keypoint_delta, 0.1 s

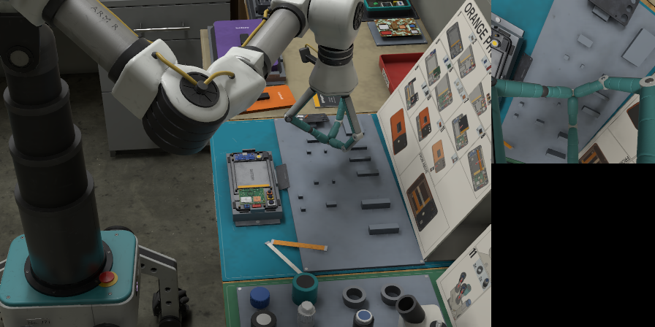R 152 930 1210, 1 100 0, 100 -1 8, 3, tips 0 -8 167, 7 4 167, -7 4 167. Base. Camera 958, 0 62 78, 100 0 0

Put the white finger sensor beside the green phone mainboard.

R439500451502500500493501499t500506496i493494495m507494495 B500500500
